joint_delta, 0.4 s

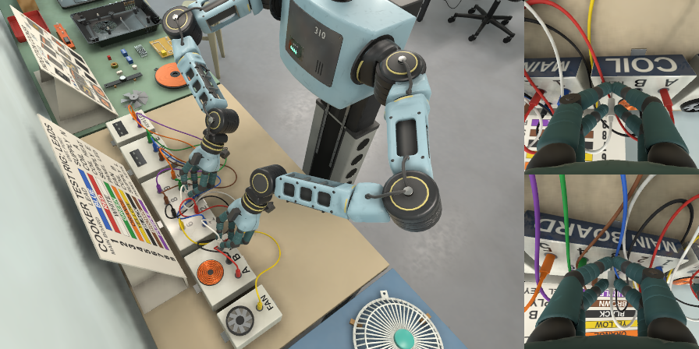R joints 72 21 -106 102 30 -66 -4, 486 9 83, 56 15 -81, -25 97 0, 0, tips 18 -4 131, 19 8 131, -19 11 132, -19 -12 132. L joints 73 57 -106 117 -146 57 169, 483 196 82, 51 -5 -86, 5 100 -3, 0, tips 19 7 130, 19 -6 130, -19 -12 131, -19 11 131. Torso joints 786. Base. Camera 663 572 912, -36 -48 -80, -83 55 4

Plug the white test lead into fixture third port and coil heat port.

R491495495488489507503500t500504498i500493497m500492497r500509497 L464495529487494504487500t500498499i500504498m500508497r500492497 B500500500
